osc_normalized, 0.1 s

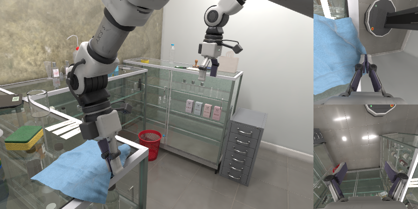R 563 -249 1178, 0 0 -100, 0 100 0, 96. L 575 214 1034, -34 -3 -94, -94 -7 34, 1. Camera 275 469 1346, 55 -75 -36, -79 -61 5

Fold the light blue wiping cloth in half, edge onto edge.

[0.001, 0.001, 0.000, 0.000, 0.000, 0.000, -1.00, 0.011, 0.002, 0.013, -0.010, 0.114, -0.001, 1.00]
